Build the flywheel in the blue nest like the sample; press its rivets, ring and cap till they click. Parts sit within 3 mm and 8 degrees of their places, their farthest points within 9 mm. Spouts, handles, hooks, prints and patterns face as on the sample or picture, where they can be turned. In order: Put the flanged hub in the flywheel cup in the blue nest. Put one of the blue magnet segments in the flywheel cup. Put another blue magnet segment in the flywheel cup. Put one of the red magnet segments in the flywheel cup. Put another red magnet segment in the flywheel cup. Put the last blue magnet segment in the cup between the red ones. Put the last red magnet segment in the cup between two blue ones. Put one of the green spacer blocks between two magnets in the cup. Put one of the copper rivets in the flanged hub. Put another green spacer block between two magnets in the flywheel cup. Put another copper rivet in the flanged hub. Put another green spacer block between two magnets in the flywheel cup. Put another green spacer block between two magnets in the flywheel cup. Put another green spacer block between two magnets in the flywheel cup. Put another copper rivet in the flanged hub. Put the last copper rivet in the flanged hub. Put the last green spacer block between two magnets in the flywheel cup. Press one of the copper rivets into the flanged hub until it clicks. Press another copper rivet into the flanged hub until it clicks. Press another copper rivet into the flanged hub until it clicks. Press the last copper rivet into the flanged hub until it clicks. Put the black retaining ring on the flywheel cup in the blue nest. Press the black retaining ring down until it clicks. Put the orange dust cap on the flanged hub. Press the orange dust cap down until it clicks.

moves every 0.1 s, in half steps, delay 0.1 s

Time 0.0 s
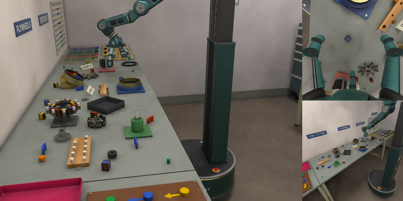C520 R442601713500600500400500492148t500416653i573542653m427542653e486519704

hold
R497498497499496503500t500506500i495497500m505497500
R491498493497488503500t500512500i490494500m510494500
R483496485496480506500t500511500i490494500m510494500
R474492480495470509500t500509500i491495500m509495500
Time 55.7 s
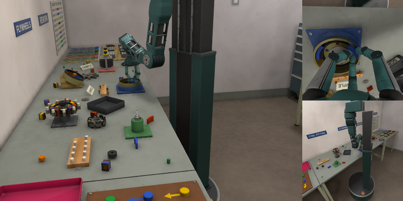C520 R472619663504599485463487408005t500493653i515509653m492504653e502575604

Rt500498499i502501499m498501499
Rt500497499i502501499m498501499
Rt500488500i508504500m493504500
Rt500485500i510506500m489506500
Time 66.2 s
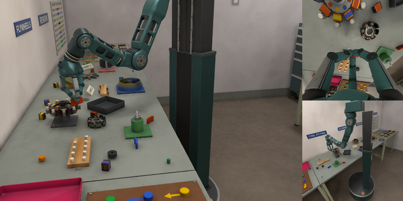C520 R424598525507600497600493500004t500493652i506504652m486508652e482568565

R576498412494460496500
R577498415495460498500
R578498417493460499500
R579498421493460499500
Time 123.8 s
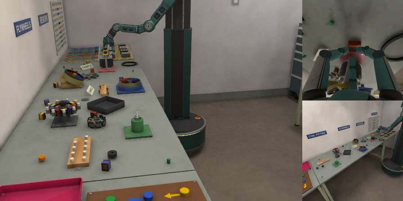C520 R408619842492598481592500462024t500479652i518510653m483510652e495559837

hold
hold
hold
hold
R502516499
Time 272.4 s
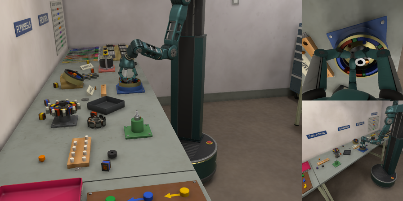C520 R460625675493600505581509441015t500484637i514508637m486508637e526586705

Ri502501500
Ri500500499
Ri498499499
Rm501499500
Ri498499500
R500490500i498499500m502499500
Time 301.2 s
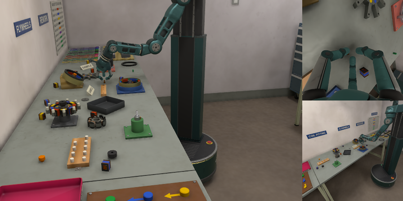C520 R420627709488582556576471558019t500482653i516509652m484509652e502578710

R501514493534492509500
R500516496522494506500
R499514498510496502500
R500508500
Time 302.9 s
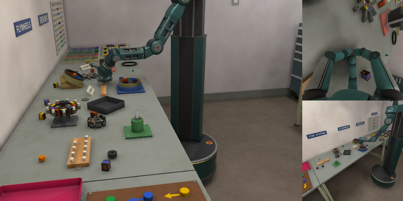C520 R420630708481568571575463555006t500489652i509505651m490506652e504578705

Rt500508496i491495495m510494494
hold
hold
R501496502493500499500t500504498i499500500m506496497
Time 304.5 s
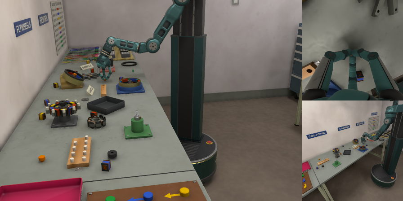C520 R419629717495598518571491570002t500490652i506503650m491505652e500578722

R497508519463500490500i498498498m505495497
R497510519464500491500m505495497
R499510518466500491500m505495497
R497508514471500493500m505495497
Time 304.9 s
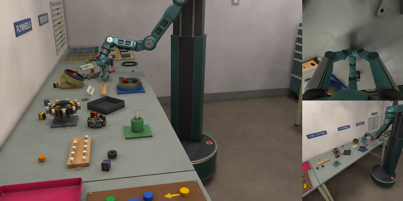C520 R419631720502600492571504571002t500490652i506503649m491505652e496575729

R499508509481500495500m505495497
R500506504490500498500m505495497
Rm505495497
Rm505495497
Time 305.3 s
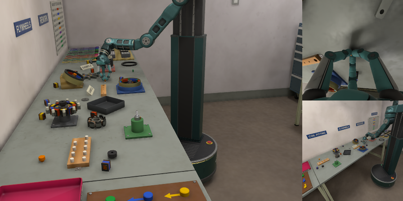C520 R419632722506597477571512570002t500490651i506503649m491505652e492571734

Rm505495497
Rt500503499i499499500m504496498
Rt500501500i499500500m501499500
Rt500499500i501500500m499500500
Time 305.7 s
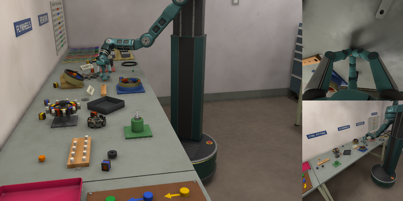C520 R419632722506597477571512569002t500490652i506503650m490506652e492571734

Rm499501500
Rt500498499i502501499m498501499
Rt500498500i503502500m498501500
Rt500494500i506504501m495503500
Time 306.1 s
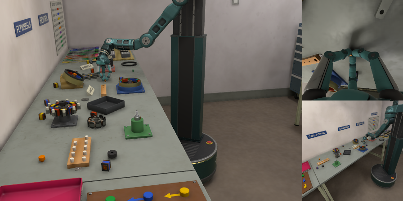C520 R419632722506597477571512569005t500488652i507504649m489506652e492571734

Rt500494500i507504502
Rt500495500i507504502m496502500
Rt500497501i505503502
hold
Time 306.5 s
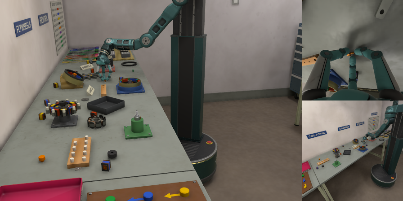C520 R419632722506597477571512570018t500482652i514508651m484509652e492571734

Ri503502502
R500498500
Ri504502502
R500498500
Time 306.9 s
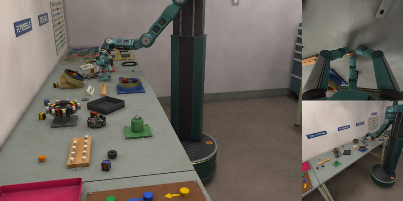C520 R419632722506597477571512569021t500480653i516509652m483510652e492571734

R500498500i504502501
hold
hold
R502496499505504502500
R502492499512510503500
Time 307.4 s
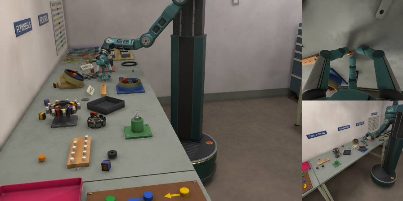C520 R419632722506597477571512570023t500480653i518510653m483510652e492571734

R505490496524512505500i499500500
R504488494531510506500
R502488490535506507500i498499500
R502490488538504508500
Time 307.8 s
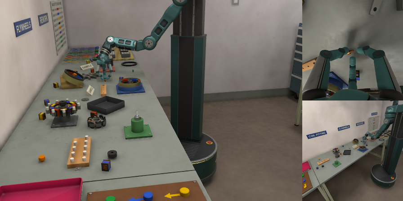C520 R419630721502600491575504566024t500480653i519511653m483510652e497576730

R503494488538502508500
R503494488540500507500
R502496488540500507500
R501496487538500508500
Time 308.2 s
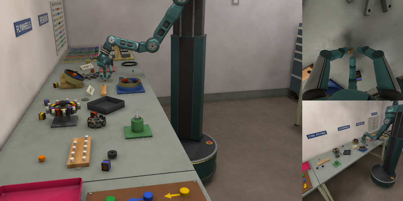C520 R420628720497598519577490564023t500480653i517510653m483510652e501578722

R502498488538500508500
R503500488539500505500
R503502488539500505500
R502502488540498507500
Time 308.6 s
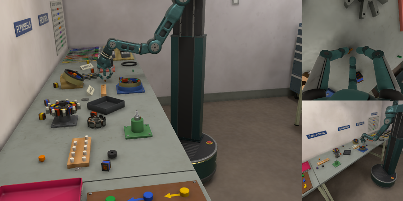C520 R420628718492589545578477559023t500480653i517510653m483510652e503579715

R502502490540498507500
R502502490540500507500
R501504491538500508500
R501506493536500509500
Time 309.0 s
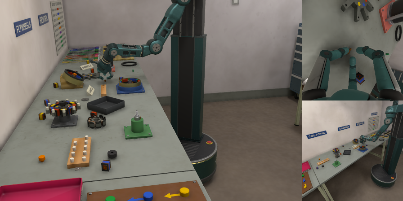C520 R420628717488572568579465551023t500480653i517510653m483510652e503578709

R500506496531500506500
R501508497521500504500
R501512502512500502500
R502518504507500501500
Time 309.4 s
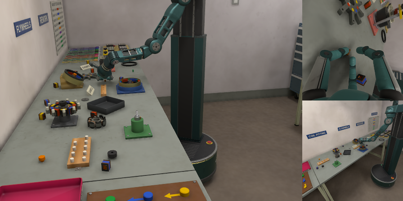C520 R420628716485555582580458543023t500480653i517510653m483510652e501576703

R500518504
R499516503
hold
hold
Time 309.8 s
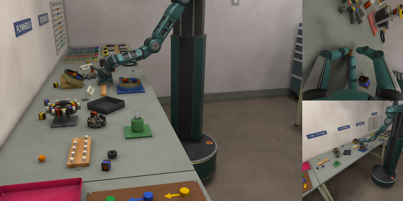C520 R420632717485552584581457541022t500481652i517510653m483510652e500575702

Rm499501501
Rt500498501
Rt500501501i497498500m501499501
Rt500504500i495497499m503498500
R503506501t500505500i495497499m504498500
Rt500501500i498499499m501499500
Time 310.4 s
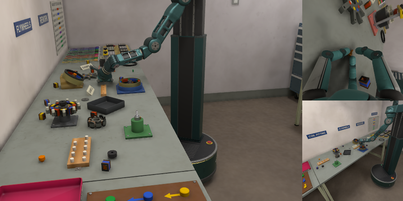C520 R420632717485553584581458541016t500484652i514508653m486508652e500575702

Rt500503499i495497498m505497498
Rt500506497i491495496m508495496
Rt500508496i490494494m510494494
Rt500504498i496498498m505497497
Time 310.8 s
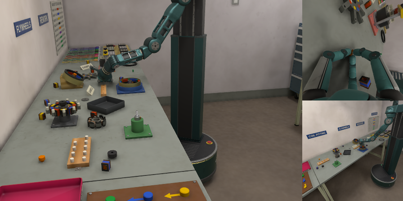C520 R420632717485553584581458541006t500487652i507504650m489507651e500575702

R500500500m504498498
Rt500502499i504502502m502499499
Ri503502502
R500498500
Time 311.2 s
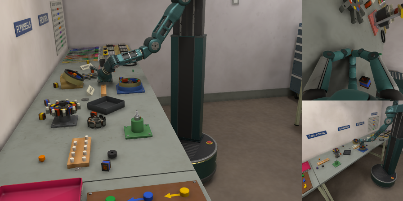C520 R420632717485553584581457541006t500487651i506503649m488507651e500575702

R500492500m503498499
R500484500
R500474500
R500468500497500499500
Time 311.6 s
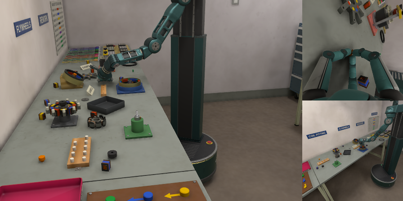C520 R420630717485553584581457541007t500487651i507504650m488507652e501575703

R499474503486502497500
R500486504474504496500
R499494507467506494500
R499496507463506494500
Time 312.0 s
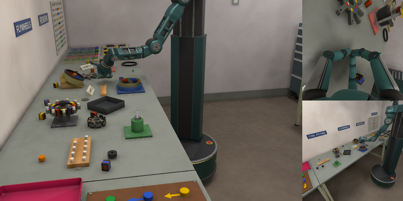C520 R420626717488563577580461545007t500487651i507504650m488507652e502577705

R499498507461506495500
R498498505463506494500
R498498505463506494500
R499498507462506497500
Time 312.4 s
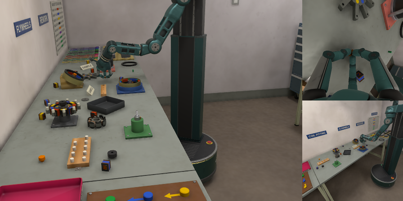C520 R420626718494582557581471551007t500487651i507504650m488507652e502578711

R501500508462506497500
R500500506462506497500
R499500507462506497500
R499500507462504497500
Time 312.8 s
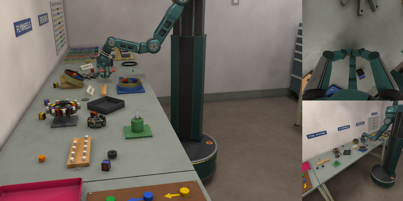C520 R420627718497594533583484554007t500487651i507504650m488507652e501578717

R499500507462504497500
R500502506462506497500
R500502506462506498500
R500502506461506499500
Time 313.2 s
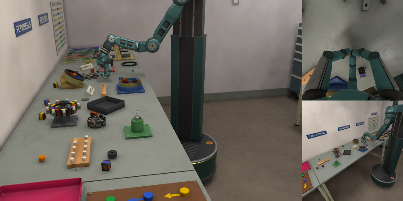C520 R420627719500600506584496554007t500487651i507504650m488507652e500578723

R500502506461506499500
R500504506461506499500
R500504506461506499500
R500504506461506499500
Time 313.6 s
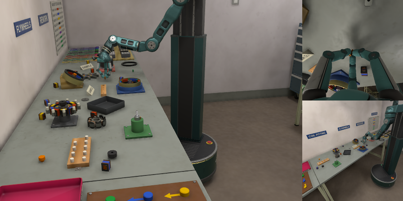C520 R420628719500598478587511549007t500487651i507504650m488507652e500578730

R500504504461504501500
R502506504464504502500
R502510504470504502500
R502516504477504501500
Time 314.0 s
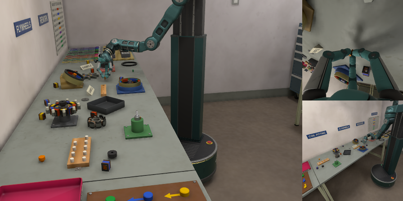C520 R420628720498588453588524541007t500487651i507504650m488507652e500577736

R501518502487502499500
R500516500t500502500m504497498
R499510498500500500500
hold
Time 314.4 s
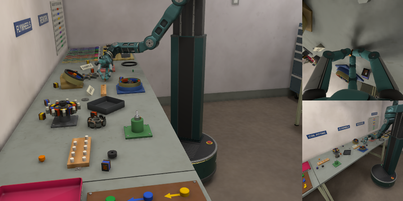C520 R420631720498584446588527538007t500486652i507504650m488507652e499576738

R502502499
Rt500504498i499499499m504497497
Rm504497498
Rt500501500i499500500m501499500
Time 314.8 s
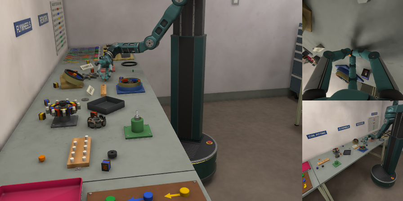C520 R420632720498584446588527538006t500486652i507504650m489506651e499576738

R502502499t500499500i501501500m499500500
Rt500498500i502501501m499501500
Rt500498500i503502501m498501500
Rt500497500i503502500m498501500
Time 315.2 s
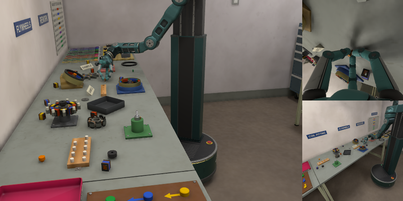C520 R420632720498584446588527538009t500485652i508505650m487507652e499576738

Ri503502500
Ri504502501
Ri504503502m499501501
Ri504502502
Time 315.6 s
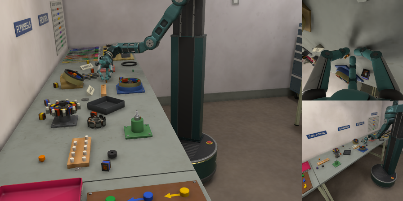C520 R420632720498584446588527538015t500482652i512507650m486508652e499576738

hold
Ri503502502
hold
Ri504502502
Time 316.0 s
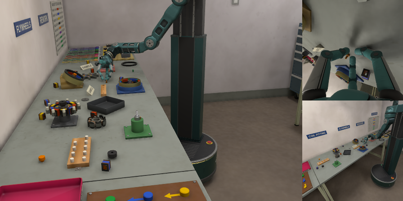C520 R420632720498584446588527538017t500482652i513508651m485509653e499576738

hold
Ri505503502
hold
R499498498504498500500
R499494498511496500500i506503502
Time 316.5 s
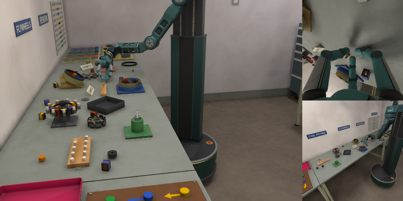C520 R420632720498584446588527538017t500482652i513508652m485509653e499576738

R500490496522494500500
R500486494530492498500
R500484489535492500500i499500500
R500486489536492502500i498499499m499500500
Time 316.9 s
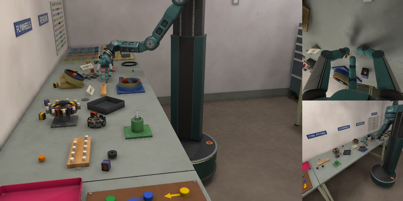C520 R420630719500591458587521545021t500482652i518511653m485509653e500577735

R502490488538492502500i497498499
R502490488537492500500
R503492486538492502500
R506494482536492502500
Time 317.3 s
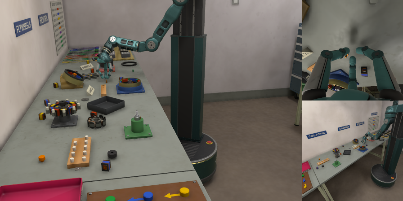C520 R420628718501599483584508554020t500482652i516509652m484509653e500578729

R506494482536492502500
R506494482536492504500
R506496482536492504500
R507498482536492504500
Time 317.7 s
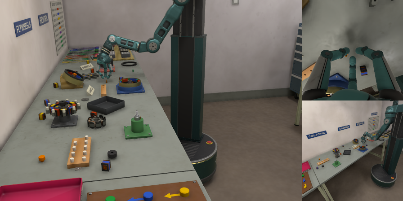C520 R421627715499600509581495559019t500482652i515509652m484509653e501579722

R506500482536492504500
R506502482537492506500
R504502483535492507500
R505504485535492507500
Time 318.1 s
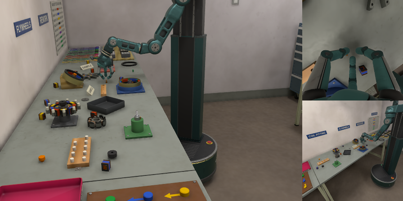C520 R422626712494593535578482560019t500482652i515509652m484509653e503579715

R505506487536492509500
R505508487536492509500
R504510490536492509500
R503512492536492509500
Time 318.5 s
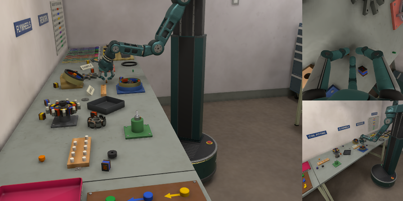C520 R423627710487581557576471559019t500482652i515509652m484509653e506580710

R502514495526494506500
R501516497514498503500
R500512500
hold
